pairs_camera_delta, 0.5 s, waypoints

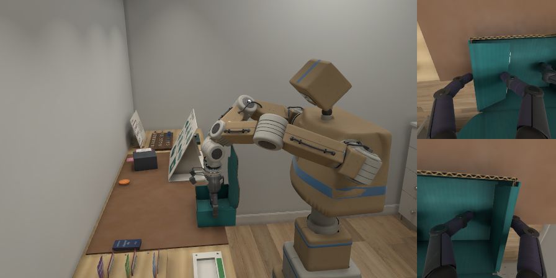R 11 247 1422, 2 93 37, -9 -37 93, 49, tips 0 -33 146, 0 33 147. L 22 262 1246, 3 94 34, -7 -34 94, 50, tips 0 34 146, 0 -33 146. Base. Camera 693, -3 -95 -30

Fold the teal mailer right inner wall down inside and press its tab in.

R: position x=+1 y=+8 z=+4 rotation rx=+1.5 ry=+0.0 rz=+0.1 grip=+8 thumb thumb_x=+0 thumb_y=-9 thumb_z=+2 | L: position x=+1 y=+13 z=+3 rotation rx=-0.1 ry=+0.1 rz=-0.1 grip=-8 thumb thumb_x=+0 thumb_y=-7 thumb_z=+0 index index_x=+0 index_y=+2 index_z=+0 | base forward=+0 left=+0 turn_left=+0.0
